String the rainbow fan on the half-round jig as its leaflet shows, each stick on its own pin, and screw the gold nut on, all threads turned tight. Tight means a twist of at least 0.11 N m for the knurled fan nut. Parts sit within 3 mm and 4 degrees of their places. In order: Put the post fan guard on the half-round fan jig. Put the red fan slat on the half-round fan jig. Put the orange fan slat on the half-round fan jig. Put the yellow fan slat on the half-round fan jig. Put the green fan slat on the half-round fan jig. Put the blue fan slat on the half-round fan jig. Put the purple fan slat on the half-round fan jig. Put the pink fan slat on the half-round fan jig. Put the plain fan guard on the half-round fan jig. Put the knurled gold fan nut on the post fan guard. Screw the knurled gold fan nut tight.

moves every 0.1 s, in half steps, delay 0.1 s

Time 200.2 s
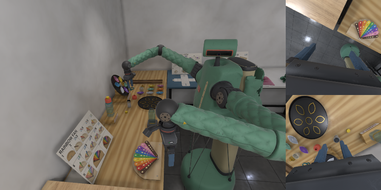C528 R457675622508600495444500417042e541613712 L517642378500600500490500600110e637618350

R477480622498568498500
R477482620498568498500
R475484621498568500500e539514525
R473486621498566500500e534510520
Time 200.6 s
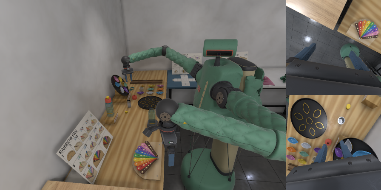C528 R451671648505599490410501457042e554618721 L517642379500600500490500600110e637618350

R472486623496566499500e529512517
R471490621496564499500e524514514
R468492622498564502500e518510510
R466498624498564502500e513508507
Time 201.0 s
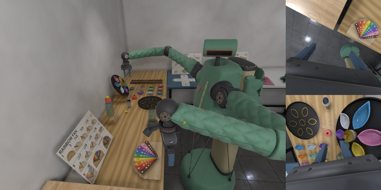C528 R445669675500599485400501506042e563621726 L517642379500600500490500600110e637618350

R463500619498560502500
R459508616498556502500
R454516613497556503500
R448528605499554504500
